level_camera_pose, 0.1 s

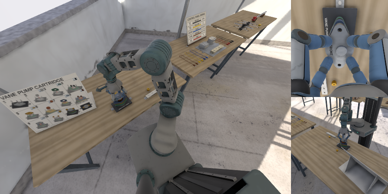R -204 588 416, 0 100 0, 11 0 99, 47, tips 0 -32 155, 32 0 155, 0 33 155, -34 0 155. Base. Camera 717, 0 83 56, 100 0 0
R449647354500600500511500599047t500500500i500500500m500500500r500500500 B500500500

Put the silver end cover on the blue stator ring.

R449648354499600500511500599032t500519492i467500482m500468484r531500484
